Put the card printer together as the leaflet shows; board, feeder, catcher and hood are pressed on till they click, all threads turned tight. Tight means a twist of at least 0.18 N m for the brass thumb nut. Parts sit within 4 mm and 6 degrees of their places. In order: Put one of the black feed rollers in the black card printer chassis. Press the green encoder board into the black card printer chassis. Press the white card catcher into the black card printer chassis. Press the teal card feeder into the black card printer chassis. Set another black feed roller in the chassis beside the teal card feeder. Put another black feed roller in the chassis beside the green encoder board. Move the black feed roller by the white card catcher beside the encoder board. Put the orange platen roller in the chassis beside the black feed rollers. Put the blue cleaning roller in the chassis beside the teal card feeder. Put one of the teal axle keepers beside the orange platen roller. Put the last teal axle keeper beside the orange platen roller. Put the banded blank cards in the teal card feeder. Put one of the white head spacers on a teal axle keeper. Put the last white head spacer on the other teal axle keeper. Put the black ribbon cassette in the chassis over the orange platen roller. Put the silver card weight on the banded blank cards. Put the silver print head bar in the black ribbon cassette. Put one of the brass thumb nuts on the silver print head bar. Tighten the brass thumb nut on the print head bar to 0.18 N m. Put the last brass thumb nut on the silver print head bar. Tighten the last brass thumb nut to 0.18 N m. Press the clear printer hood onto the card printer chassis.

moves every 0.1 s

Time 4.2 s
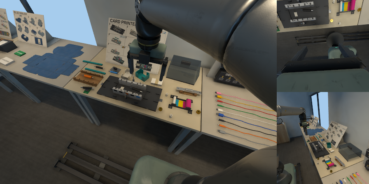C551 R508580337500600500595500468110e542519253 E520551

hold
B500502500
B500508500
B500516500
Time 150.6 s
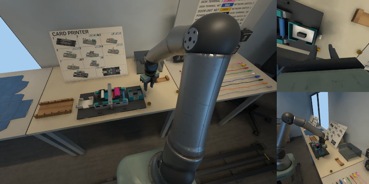C551 R520646379500600499580501560040e540531311 E489550

R561510511501488499500
R561510510501489499500e530509506
R561510510500489500500
R562511511500488500500
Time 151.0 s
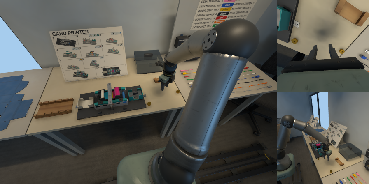C551 R547651384500600500568500573040e553535314 E489550

R558511510500488499500
R554511509500489500500
R542512507501492500500
R523514504
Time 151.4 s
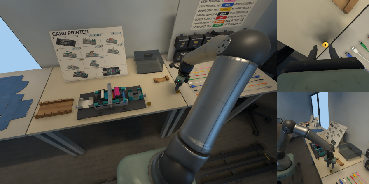C551 R569655388499600500556501583040e565541317 E489550

R507511502500499499500
R501506501
R500501500
hold
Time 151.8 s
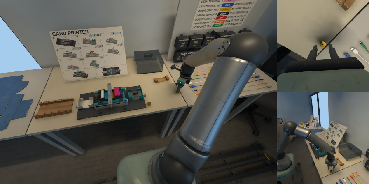C551 R572659389500600500554500584040e566543319 E489550

hold
hold
R500504500
R500509500
R499514500
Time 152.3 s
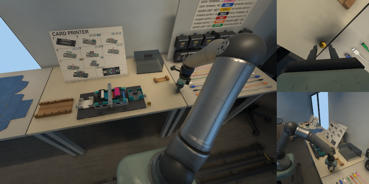C551 R572662389500600500554500584040e567544320 E489550

R499517500
R500515500
R500511500
hold
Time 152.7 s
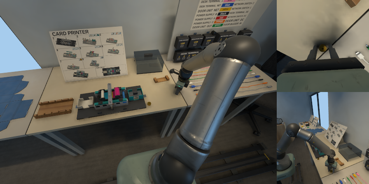C551 R572667389500600500554500584040e568547323 E489550

R500501500500500500461
hold
hold
hold
R500499500
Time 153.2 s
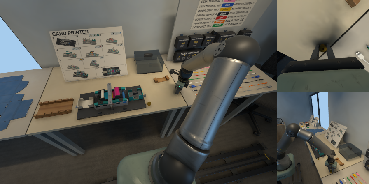C551 R572667389500600500554500584025e568547323 E489550

R500492500
R497483500501499500500
R484476500501491500500
R467475500500481500500
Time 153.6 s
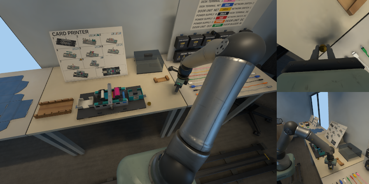C551 R567659388500600501546499589025e566543319 E489550

R452479499499472500500
R442485499499467500500
R438488499500465500500
R437489499500464500500
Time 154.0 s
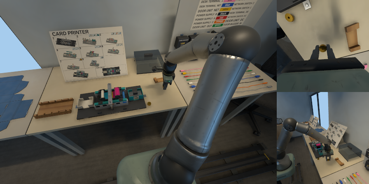C551 R542653388500600500496500600025e558539318 E489550

R437488499500464500500
R437488499500464500500e488501506
R437488498500464500500
R438489499500464501500
